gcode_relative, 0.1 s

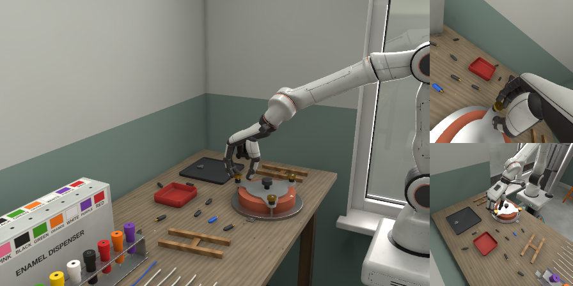R 620 60 90, 1 1 -100, 100 -5 0, 35, tips 20 41 176, 34 102 179, 9 94 178, -14 57 94, -30 56 84. Base. Camera 46 1217 648, 48 -81 -33, -86 -50 -1

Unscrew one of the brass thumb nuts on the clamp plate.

G91 G1 X6.6 Y-7.8 Z1.1 A0.0 B0.0 C0.0 S31.1
M100 (thumb) 0.4 -1.1 0.3
M100 (index) 0.4 -1.5 -0.2
